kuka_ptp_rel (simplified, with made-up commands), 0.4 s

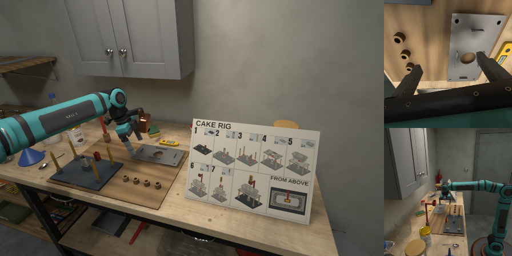R joints 18 -5 100 -13 79 68, 587 -221 115, 3 -24 -97, 100 10 1, 102. Base. Camera -114 -593 611, 86 14 -49, 14 -99 -5

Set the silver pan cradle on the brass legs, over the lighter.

PTP_REL {A1 1.71, A2 6.49, A3 -3.47, A4 -2.18, A5 -0.65, A6 10.52}
